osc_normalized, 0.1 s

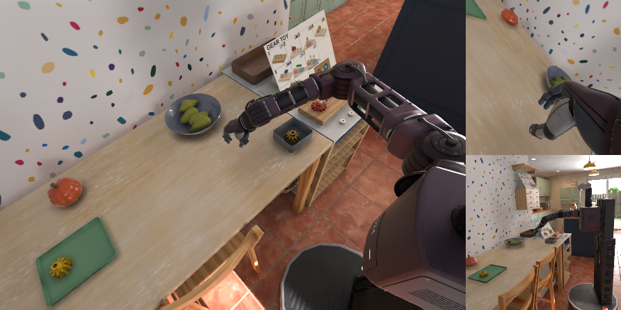R 570 -206 163, 0 0 -100, 99 -10 0, 37, tips 13 14 105, 20 64 106, 5 64 105, -9 34 56, -18 33 50. Base. Camera 267 229 809, 35 -48 -81, -88 -46 -11

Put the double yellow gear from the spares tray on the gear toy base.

[0.000, 0.000, 0.000, 0.000, 0.000, 0.000, 0.08, 0.000, 0.000, 0.000, 0.000, 0.000, 0.000, 0.000, 0.000, 0.000, 0.000, 0.000, 0.000, 0.000, 0.000, 0.000, -0.002, 0.074, 0.032]
